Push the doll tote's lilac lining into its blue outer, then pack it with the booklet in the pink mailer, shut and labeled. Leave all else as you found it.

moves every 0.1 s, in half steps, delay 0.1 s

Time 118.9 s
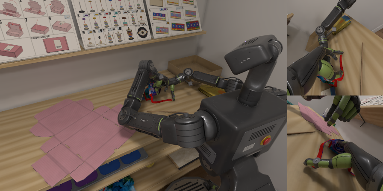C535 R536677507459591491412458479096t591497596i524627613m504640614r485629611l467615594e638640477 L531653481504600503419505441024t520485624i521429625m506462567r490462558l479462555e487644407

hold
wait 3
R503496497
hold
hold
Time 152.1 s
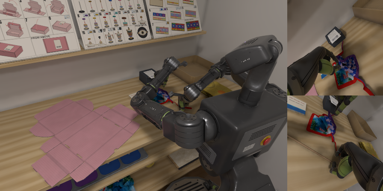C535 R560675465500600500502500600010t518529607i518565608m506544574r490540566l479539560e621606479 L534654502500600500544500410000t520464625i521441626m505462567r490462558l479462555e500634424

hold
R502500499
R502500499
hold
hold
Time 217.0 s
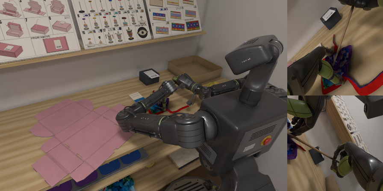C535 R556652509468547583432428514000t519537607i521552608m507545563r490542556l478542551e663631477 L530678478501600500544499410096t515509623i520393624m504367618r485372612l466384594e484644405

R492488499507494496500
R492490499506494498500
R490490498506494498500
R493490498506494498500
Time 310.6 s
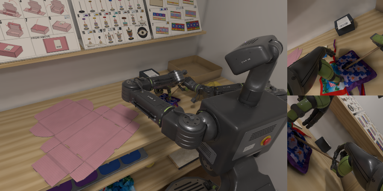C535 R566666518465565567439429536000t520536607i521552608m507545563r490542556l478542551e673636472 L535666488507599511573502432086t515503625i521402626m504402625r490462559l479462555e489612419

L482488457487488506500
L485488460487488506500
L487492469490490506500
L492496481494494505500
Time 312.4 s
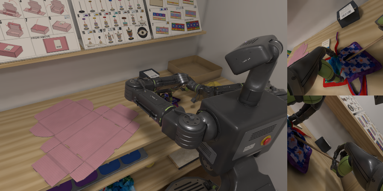C535 R566666518465565567439429536000t520536607i521552608m507545563r490542556l478541551e673636472 L536671482501600502578501437086t515503625i521402626m504402625r490462559l479462555e492613421

L499520498e499514498
L497520497e499516498
L499516498e500506500
L500510497e500504500
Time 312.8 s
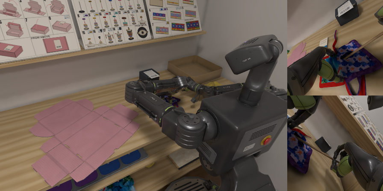C535 R566667518465565567439429536000t520536607i521552608m507545563r490542556l478542551e673636472 L536677482501600503578501437086t515503625i521402626m504402625r490462559l479462555e492616421

L500502497
hold
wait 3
Lt500493500i500503500m500508500
R499498498 Lt500479500i500515502m500517500
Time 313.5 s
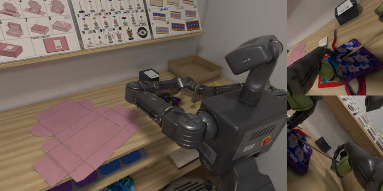C535 R566667518465565567439429536000t520536607i521552608m507545563r490542556l478542551e673636472 L536677482501600503578501437085t515502625i521402626m504402625r490462559l479462555e492616421

Li500515501m500516500
Li500513500m500515500
Li500507499
Li500507499
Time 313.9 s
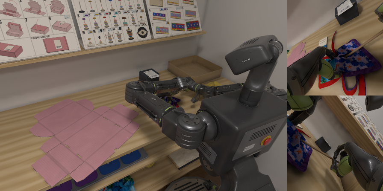C535 R566667518465565567439429536000t520536607i521552608m507545563r490542556l478542551e673636472 L536677482501600503578501437046t515483625i521420627m504423625r490462559l479462555e492616421

hold
hold
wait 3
L499494498
L499486498
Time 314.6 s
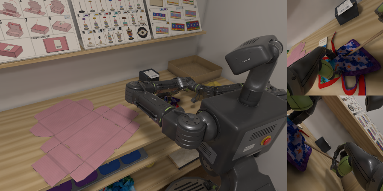C535 R566667518465565567439429536000t520536607i521552608m507545563r490542556l478542551e673636472 L536677482501600503578501437043t515482625i521424626m504424625r490462559l479462555e492616421

L499478498
L500474497
L502476499
L500482500
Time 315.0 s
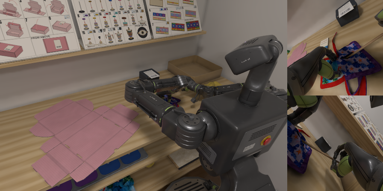C535 R566667518465565567439429536000t520536607i521552608m507545563r490542556l478542551e673636472 L536673482501600503578501437042t515482625i521424626m504424625r490462559l479462555e492615421

L499490498
hold
hold
hold
R500492500
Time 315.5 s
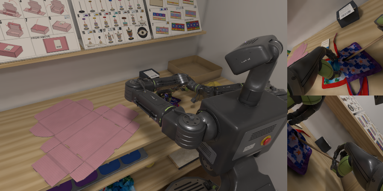C535 R566667518465565567439429536000t520536607i521552608m507545563r490542556l478542551e673636472 L536671482501600503578501437042t515482625i521424626m504424625r490462559l479462555e492614421

R501488502498500501500
R503482503495500504500
R504478505495500504500
R503482503495500504500
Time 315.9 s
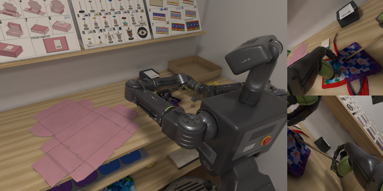C535 R566665519464566566440429537000t520536607i521552608m507545563r490542556l478542551e673635472 L536671482501600503578501437042t515482625i521424626m504424625r490462559l479462555e492614421

R500488500e503488503
L497500500502500499500
R499496498 L494502502
L493504504500500497500
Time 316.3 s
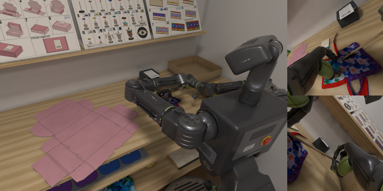C535 R566662519463566565442429539000t520536607i521552608m507545563r490542556l478542551e674633472 L536671482502600503578501437042t515482625i521424626m504424625r490462559l479462555e492614421

L494504502
L497502500502500499500
hold
hold
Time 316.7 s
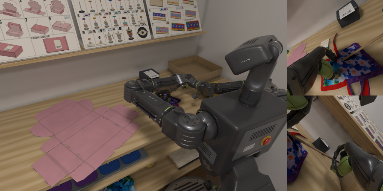C535 R566662519463566565442429539000t520536607i521552608m507545563r490542556l478542551e674633472 L535672483503600504578500437042t515482625i521424626m504424625r490462559l479462555e491615421

hold
Lt500488500i503513500m502512500r500498507l500499505
hold
Lt500488499i502514499m501513499r500498505
Lt500495499m500506499
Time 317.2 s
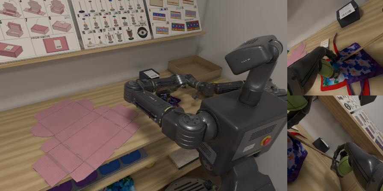C535 R566662519463566565442429539000t520536607i521552608m507545563r490542556l478542551e674633472 L535672483503600504578500437021t515472625i524436626m506435626r490461565l478461559e491615420

Lt500497500m500504500
Lt499498500
Lt499497500
Lt501487496i498508498m500507497r500499499l501500499
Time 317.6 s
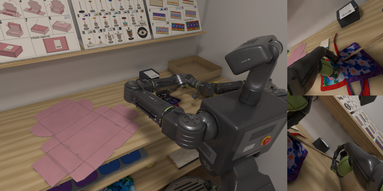C535 R566662519463566565442429539000t520536607i521552608m507545563r490542556l478542551e674633472 L535672483503600504578500437011t515467624i524441625m506440625r490460566l478461560e491615420

Lt503475490i497514495m499513494r500500497l501500497
Lt503477490i498513495m499512494
Lt502485494i499509497m500507497r500500497l501500497
Lt501495498i499504499m501503499r500500497l501500497
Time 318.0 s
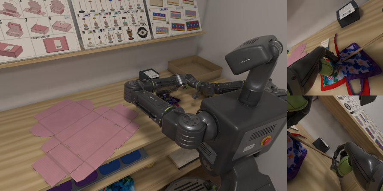C535 R566662519463566565442429539000t520536607i521552608m507545563r490542556l478542551e674633472 L535672483503600504578500437002t515461623i524445625m505444624r490460563l479461557e491615420

Lt501500500i499502500m500501500r500500497
Lr500500497l500500498
Lt500500501i500501500m500500501r499499498l500499499
Lt500500501r499498500
Lr500499502l500500502
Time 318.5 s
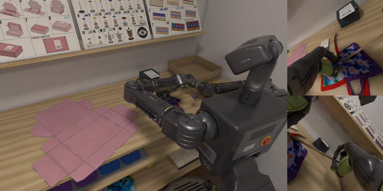C535 R566662519463566565442429539000t520536607i521552608m507545563r490542556l478542551e674633472 L535672483503600504578500437005t515464624i524445625m506443625r490460559l479460554e491615421

Li500502500m500501500r500500503
Ll500500502
Lr500500502l500500502
Lm500501500r500500502
hold
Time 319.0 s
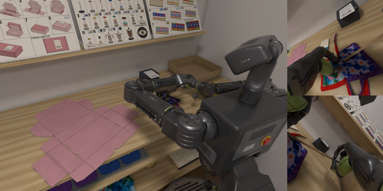C535 R566662519463566565441429539000t520536607i521552608m507545563r490542556l478542551e674633472 L535672483503600504578500437005t515465624i524445626m506444626r490459564l478460557e491615421

hold
Lr500500501l500500501
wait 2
R503496500
R505496503
R508496506
R511496509
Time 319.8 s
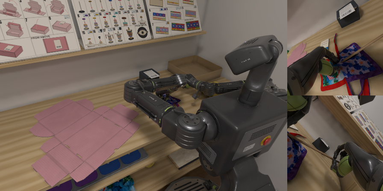C535 R567662520463566565441429539000t520536607i521552608m507545563r490542556l478542551e675633472 L535672483503600504578500437005t515465624i524445626m506444626r490459564l478460558e491615421

R512496511
R510494512
R509494511 Lm500501500
R509494508
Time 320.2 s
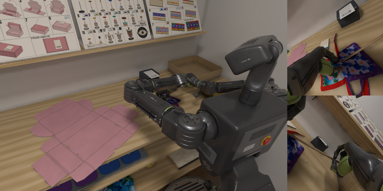C535 R569662523463566565442429539000t520536607i521552608m507545563r490542556l478542551e676632471 L535672483503600504578500437005t515465624i524445626m506444625r490459564l478460558e491615421

R507492505505500496500
R503488500509500492500 Lt500499500i500501500
R496484493514500488500
R493482488516500484500 Li500501500
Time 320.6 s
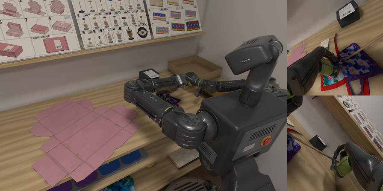C535 R571660524464565567439429537000t520536607i521552608m507545563r490542556l478541551e677631471 L535672483503600504578500437003t515464624i524446626m506445625r490459564l478460558e491615421

R489486483516500484500 Lt500499500
R489492483515500487500 Li500501500m500501500
R488494486511500491500e488494507
R490494488506500495500e488492507 Lt500499500
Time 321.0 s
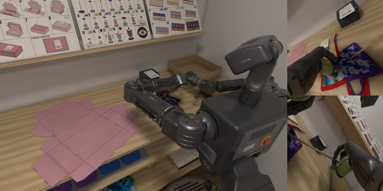C535 R569658522472560575431433528000t520536607i521552608m507545563r490542556l478542551e675629473 L535672483503600504578500437001t515463624i524447626m506446625r490459564l478460558e491615420

R494496492503500497500 Li500501500
hold
Lt500499500m500501500
Li500501500
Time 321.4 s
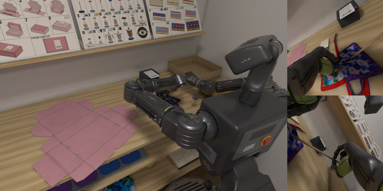C535 R568657521473559576430433527000t520536607i521552608m507545563r490542556l478542551e674629473 L535672483503600504578500437000t515462625i524448626m506447626r490459564l478460558e491615420

R500498497
Lt500498499i500502499
Lt501487496i498507497m499506497
Lt503473488i496513494m499513493r500500498l501500498
Lt505461478i494520490m498518489r500500497
Lt506459475i494522488m498519488l501499498
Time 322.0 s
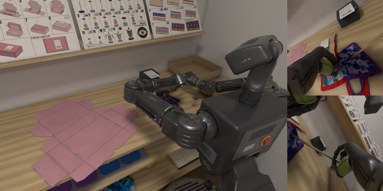C535 R568657521473559576430433527000t520536607i521552608m507545563r490542556l478542551e674629473 L535672483503600504578500437000t515460624i523449626m507449624r490459563l479460557e491615421

Lr500500497l501500498
Ll500500498
Lr500500497l500500498
Ll500500498
Lr500499497l500499498
Ll500499498
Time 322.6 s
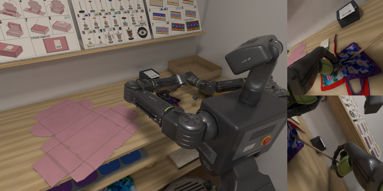C535 R568657521473559576430433527000t520536607i521552608m507545563r490542556l478542551e674629473 L535672483503600504578500437000t516459624i524449625m506450624r490460559l479460554e491615421

hold
Lr499499499l500499499
hold
Lr500499499
Lr500499499
R499496496502500499500 L499494498
R496492493503500497500 L499490496
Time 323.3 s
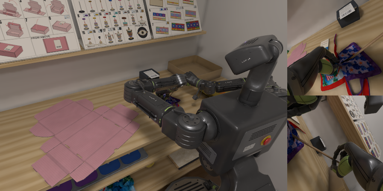C535 R568657521473559576430433527000t520536607i521552608m507545563r490542556l478542551e674629473 L535672483503600504578500437000t516459624i524449625m506450624r490457556l478458551e491615420

R495490491505500496500 L499486496
R494490490 L500480494
R495494491503500497500 L499478493
R499496496 L499478493
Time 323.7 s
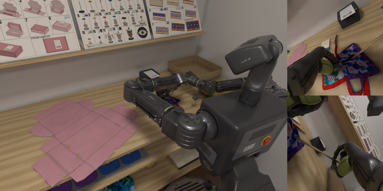C535 R567656519474558577429434525000t520536607i521552608m507545563r490542556l478542551e673628474 L535669483503600504578500437000t516459624i524449625m506450624r490457556l478458551e491613420

L500478494
L500476494
L500480494
L500484494e499484498
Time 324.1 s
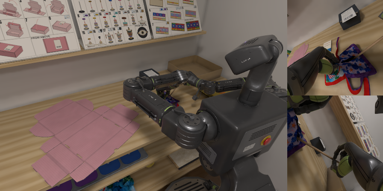C535 R568656519474557578429434525000t520536607i521552608m507545563r490542556l478542551e673628474 L535665482503600504578500437000t516459624i524449625m506450624r490457556l478458551e490611420

L499490496e499486498
Le500496500
hold
hold
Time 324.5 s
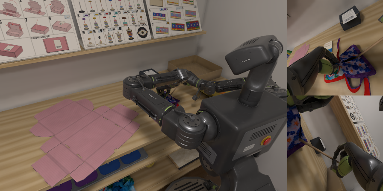C535 R568656519474557578429434525000t520536607i521552608m507545563r490542556l478541551e673628474 L535663481503600504578500437000t516459624i524449625m506450624r490457556l478458551e490609420

hold
hold
hold
hold
hold
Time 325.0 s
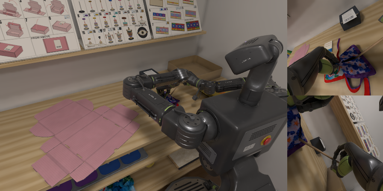C535 R568656519474557578429434525000t520536607i521552608m507545563r490542556l478541551e673628474 L535663481503600504578500437000t516459624i524449625m506450624r490457556l478458551e490609420

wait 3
R501494502
R505488506
R512484511500500497500
R514482514
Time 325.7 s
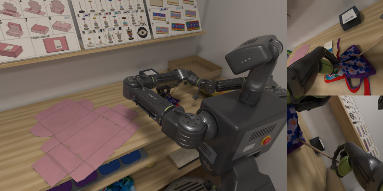C535 R569654521475558578428435525000t520536607i521552608m507545563r490542556l478541551e674627474 L535663481503600504578500437000t516459624i524449625m506450624r490457556l478458551e490609420

R516480516
R516478516500502497500
R514480517
R513480515
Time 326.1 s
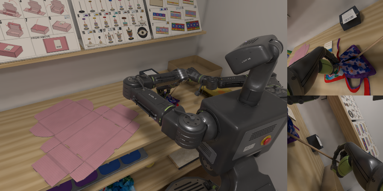C535 R572651524476558578427436525000t520536607i521552608m507545563r490542556l478542551e677624473 L535663481503600504578500437000t516459624i524449625m506450624r490457556l478458551e490609420

R514480514500500497500
R516478516
R516478516
R516480513500502497500
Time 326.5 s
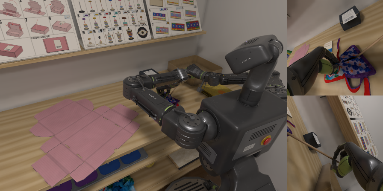C535 R575647528477558578426437525000t520536607i521552608m507545563r490542556l478542551e679621472 L535663481503600504578500437000t516459624i524449625m506450624r490457556l478458551e490609420

R521478509499506496500
R524476506497508497500
R527476504496510495500
R528478500496512495500e512472495
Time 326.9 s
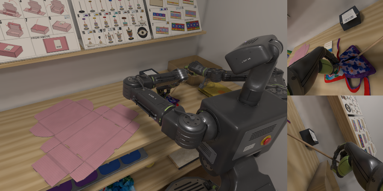C535 R581642531483561578426440531000t520536607i521552608m507545563r490542556l478542551e682617470 L535663481503600504578500437000t516459624i524449625m506450624r490457556l478458551e490609420

R523482499496510495500e507478496
R516486500497506497500
R507492499499504498500
hold
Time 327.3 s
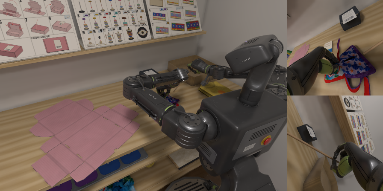C535 R585640531488562577427442536000t520536607i521552608m507545563r490542556l478541551e684614470 L535663481503600504578500437000t516459624i524449625m506450624r490457556l478458551e490609420

R499496496
hold
hold
R501496492501500502500 L497498497503500497500
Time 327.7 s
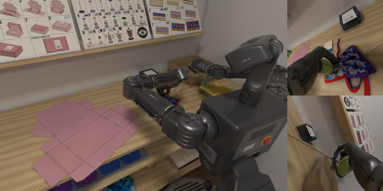C535 R586639531489562577427442536000t520536607i521552608m507545563r490542556l478542551e684614470 L535663481503600504578500437000t516459624i524449625m506450624r490457556l478458551e490609420

R501496483504502502500 L496498495508500494500
R504498473507504505500 L495500491511500491500
R504498468508506506500 L494502490514500488500
R506498466508506506500 L492502491515500487500
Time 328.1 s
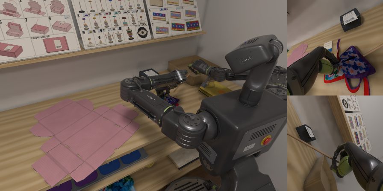C535 R587639526489559580430438536000t520536607i521552608m507545563r490542556l478542551e685616469 L534664481509599511578500437000t516459624i524449625m506450624r490457556l478458551e486611416

R504498465508506506500 L491502492515500487500
R504498465507506505500 L492502491515500487500
R506498466507506505500 L492502491517500489500
R504498473507504505500 L494502492514500491500
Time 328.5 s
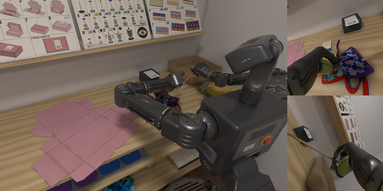C535 R588639519490554584434433535000t520536607i521552608m507545563r490542556l478542551e686619468 L533664480518596523578500438000t516459624i524449625m506450624r490457556l478458551e480615410

R502498480505504503500e497502503 L496500493508500494500
R501498489 L499498496
L499498498502500499500
hold
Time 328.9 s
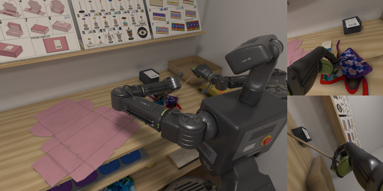C535 R588639517491552585436432535000t520536607i521552608m507545563r490542556l478542551e685619468 L533665479521594527578500437000t516459624i524449625m506450624r490457556l478458551e479616408

hold
L500498497
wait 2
R496502495
R495506494
R492512491
